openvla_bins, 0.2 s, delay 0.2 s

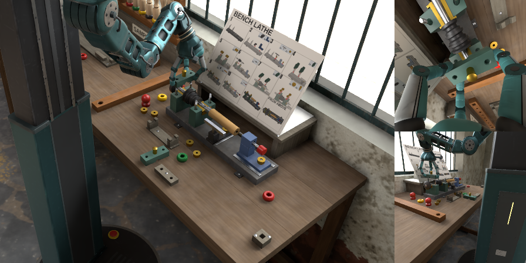R -33 -209 1710, -7 77 64, -95 -25 21, 69, tips 0 -26 152, 65 37 154, -25 14 152. Base. Camera 1093, 7 -77 -64

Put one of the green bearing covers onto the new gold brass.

128 132 130 127 129 129 94 128 128 128 129 128 128 128 128 128 128 128 128
